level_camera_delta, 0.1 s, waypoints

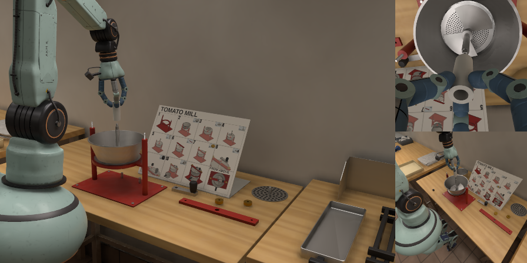R -281 289 1363, 12 99 3, -35 1 94, 18, tips 0 -15 146, 14 9 146, -17 9 146. Base. Camera 616, 1 27 96, 100 -3 0

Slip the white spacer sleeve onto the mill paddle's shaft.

R500512501500500500485t499520489i476488485m526484482 B501500500
